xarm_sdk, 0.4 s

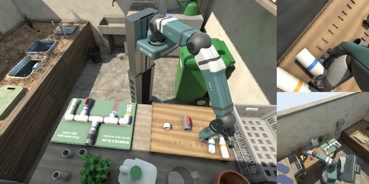R 691 -180 965, 49 35 -80, -65 -46 -60, 36, tips 15 22 124, 24 72 125, 6 72 125. Base. Camera 584 -638 1732, -46 40 -79, 67 74 -2
arm.set_servo_cartesian([690.7, -180.2, 964.9, -143.0, -0.1, -54.6])
arm.set_gripper_position(315)
arm.move_thumb(15.2, 21.5, 124.1)
arm.move_index(23.6, 72.2, 125.2)
arm.move_middle(6.4, 72.1, 124.7)
base.move(0.0, 0.0, 0.0)

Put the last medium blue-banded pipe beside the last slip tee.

arm.set_servo_cartesian([690.9, -179.9, 963.5, -142.9, -0.1, -54.6])
arm.set_gripper_position(261)
arm.move_thumb(15.2, 22.7, 124.2)
arm.move_index(23.6, 72.6, 125.2)
arm.move_middle(6.4, 65.0, 124.8)
base.move(-0.1, 0.0, 0.0)
